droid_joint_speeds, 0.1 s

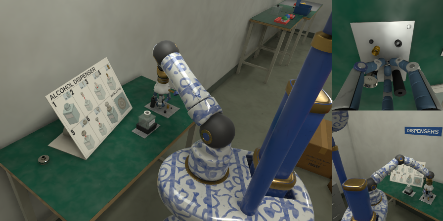R joints 46 60 -37 79 40 55 -121, 270 -514 19, 0 1 -100, 88 48 1, 11, tips 0 -15 147, 12 7 147, -10 6 147. Torso joints 533. Base. Camera 226 635 792, 1 -82 -57, -99 -8 10

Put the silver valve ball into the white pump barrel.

[0.00, 0.00, 0.00, 0.00, 0.00, 0.00, 0.00, 1.00, 0.000, 0.032, -0.024, -0.044, -0.028, -0.034, 0.036, -0.013, -0.022, 0.000, 0.000, 0.000, 0.00]
